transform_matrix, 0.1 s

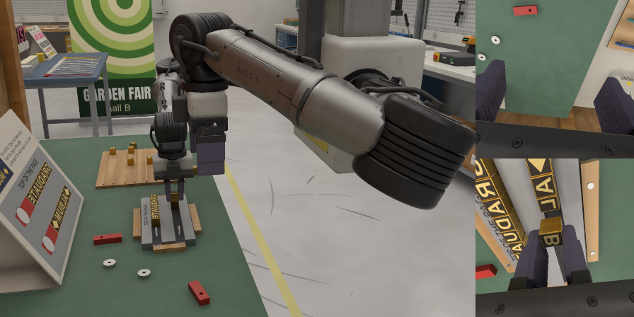R 411 -80 68, -1 0 -100, -100 2 1, 19. L 380 331 310, 0 0 -100, 0 100 0, 94. Base. Camera 464 1016 551, -18 -92 -34, -98 19 0
right matrix: -0.017 -1.000 -0.007 0.411 -1.000 0.017 -0.001 -0.080 0.001 0.007 -1.000 0.068; gripper: 0.019
left matrix: -1.000 -0.001 -0.001 0.380 -0.001 1.000 0.001 0.331 0.001 0.001 -1.000 0.310; gripper: 0.094
base: 0.000 0.000 0.000

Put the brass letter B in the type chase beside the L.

right matrix: 0.000 -1.000 -0.003 0.411 -1.000 0.000 0.003 -0.079 -0.003 0.003 -1.000 0.066; gripper: 0.010
left matrix: -1.000 -0.001 -0.001 0.380 -0.001 1.000 0.000 0.330 0.001 0.000 -1.000 0.310
